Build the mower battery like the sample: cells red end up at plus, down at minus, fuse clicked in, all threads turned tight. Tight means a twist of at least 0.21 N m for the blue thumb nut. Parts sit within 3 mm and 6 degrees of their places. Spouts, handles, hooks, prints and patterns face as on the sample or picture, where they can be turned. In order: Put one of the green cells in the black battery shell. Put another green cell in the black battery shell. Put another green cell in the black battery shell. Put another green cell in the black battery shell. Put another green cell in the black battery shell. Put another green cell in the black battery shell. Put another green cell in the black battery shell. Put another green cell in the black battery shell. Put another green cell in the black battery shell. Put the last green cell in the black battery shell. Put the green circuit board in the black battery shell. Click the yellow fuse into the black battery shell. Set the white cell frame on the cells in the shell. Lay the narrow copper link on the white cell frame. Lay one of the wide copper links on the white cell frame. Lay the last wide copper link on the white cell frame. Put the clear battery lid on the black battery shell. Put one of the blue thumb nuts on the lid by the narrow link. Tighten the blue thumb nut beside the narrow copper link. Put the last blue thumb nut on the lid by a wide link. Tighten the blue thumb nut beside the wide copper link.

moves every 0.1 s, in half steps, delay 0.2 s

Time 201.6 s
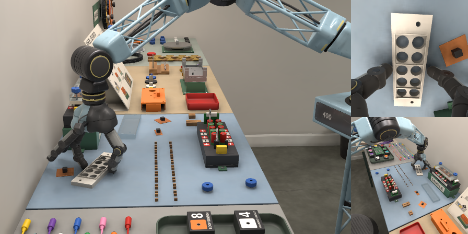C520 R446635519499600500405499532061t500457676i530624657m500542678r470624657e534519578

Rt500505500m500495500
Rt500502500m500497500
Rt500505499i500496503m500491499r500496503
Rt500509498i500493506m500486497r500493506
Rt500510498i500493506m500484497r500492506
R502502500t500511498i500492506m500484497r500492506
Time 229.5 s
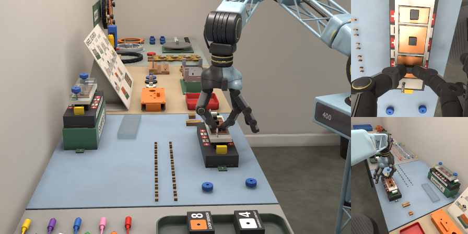C520 R531616546499600502600501506009t500483675i530595676m500514678r470600675e585521643

hold
Rt500503499m500496499
R502500500t500499500m500499500
Rm500501500
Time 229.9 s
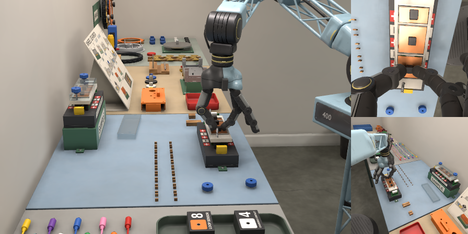C520 R531616546499600502600501506009t500483675i530595676m500514678r470600675e585521643

R502498500t500499500
R500482500t500499500m500501500
R498466502
R486464509i500505497m500501500r500505497e509492502
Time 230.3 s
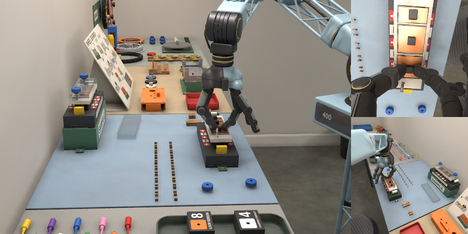C520 R531616546499600502600501506012t500481675i530595676m500516678r470600675e585521643

R470476521t500499500i500517491m500502500r500514491e505504505
R442484540500502498500i500519489r500515491e502514510
R421484557500504498500t500498500i500518489m500502500r500515490e500516508
R405488569t500495500i500511491m500505500r500513490e494520508
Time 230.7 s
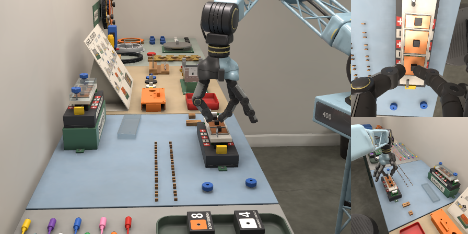C520 R527610549499600502600501506013t500481676i530606671m500517678r470607670e587519644

R396494575500504500500t500492500i500510491m500508500e487524505
R392500576500504500500t500489500i500507494m500511500r500506495e480528503
R392504576500504500500t500488500m500512500e475528500
R394510576500504502500t500488500i500503498m500512500r500502498e470530497
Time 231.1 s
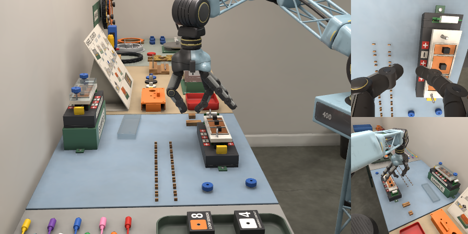C520 R508607562501600501600499503024t500475676i530620660m500523678r470622660e586523645

R394516574500504502500t500488500m500512500e466532494
R394524574500504502500t500487500m500512500r500501499e461536492
R394530574500504502500t500487500m500512500e454540488
R399542570500504502500t500489500m500510500e454546488
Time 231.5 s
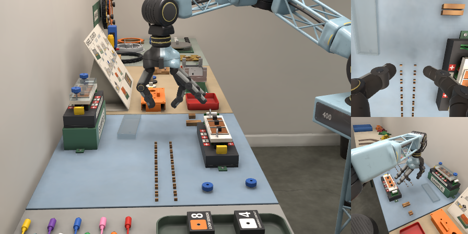C520 R487610578502600500600498501052t500462676i530625657m500537678r470624658e580530645

R406552565500504502500e451548485
R422562555502504502500e456550486
R442564540
R464552523
